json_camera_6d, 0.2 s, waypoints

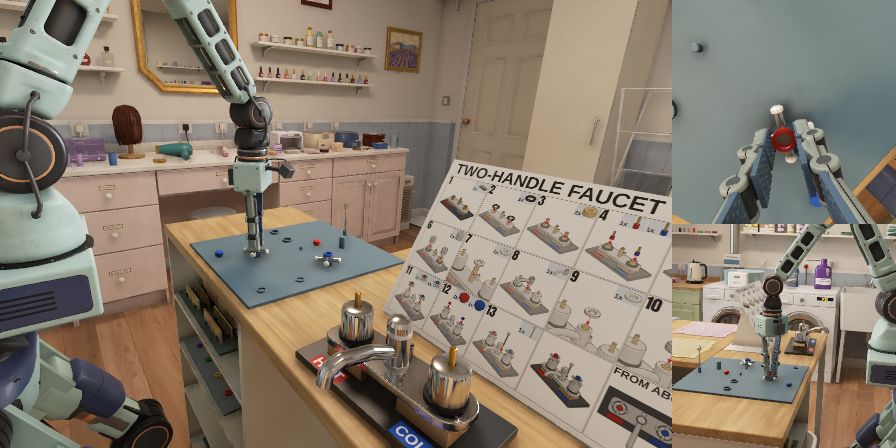R -183 36 875, -3 95 31, -7 31 -95, 21. Base. Camera 362, 3 -95 -31
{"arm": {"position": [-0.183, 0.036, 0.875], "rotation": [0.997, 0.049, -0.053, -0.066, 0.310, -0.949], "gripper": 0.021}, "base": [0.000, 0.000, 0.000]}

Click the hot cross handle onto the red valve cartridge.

{"arm": {"position": [-0.183, 0.036, 0.875], "rotation": [0.997, 0.049, -0.053, -0.066, 0.310, -0.949], "gripper": 0.010}, "base": [0.000, 0.000, 0.000]}
